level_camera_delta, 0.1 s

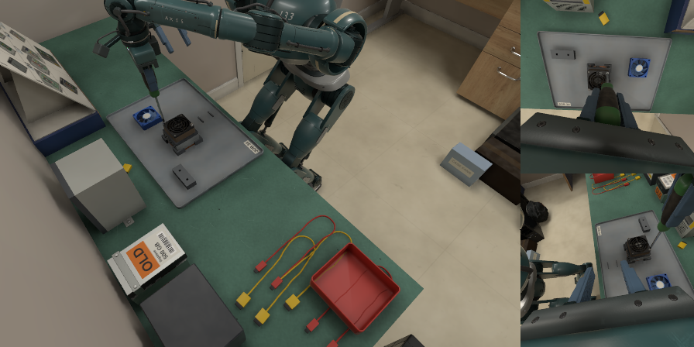R -242 548 844, 45 71 -54, -77 -1 -64, 47. L -292 551 684, -1 100 0, -49 0 87, 29. Base. Camera 778, -1 82 58, 100 1 0

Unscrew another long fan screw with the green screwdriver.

R500500500500500500500 L500500499500559499471 B500500500
